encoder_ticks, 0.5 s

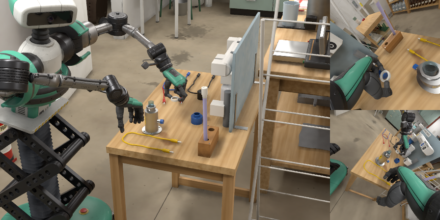R joints -39 134 47 117 136 -37 -43, 437 -70 918, 0 -1 -100, 12 99 -1, 59, tips 15 10 124, 21 84 125, 4 84 125, -12 85 122, -27 84 111. L joints 100 79 -96 120 -112 50 -149, 513 262 867, 1 -1 -100, -95 30 -1, 18, tips 17 -23 106, 17 -69 108, 6 -45 63, -10 -42 56, -22 -41 51. Torso joints 190. Base. Camera 1074 -1441 1760, -30 83 -46, 94 33 -2
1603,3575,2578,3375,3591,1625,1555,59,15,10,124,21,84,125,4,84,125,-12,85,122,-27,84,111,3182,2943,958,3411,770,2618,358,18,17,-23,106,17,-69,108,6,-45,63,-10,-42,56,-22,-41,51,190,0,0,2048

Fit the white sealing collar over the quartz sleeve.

1603,3575,2578,3375,3590,1625,1555,59,15,10,124,21,84,125,4,84,125,-12,86,122,-28,88,110,3209,2942,1012,3584,807,2695,379,3,18,-25,106,18,-64,106,6,-45,63,-11,-42,56,-21,-41,51,190,0,0,2048
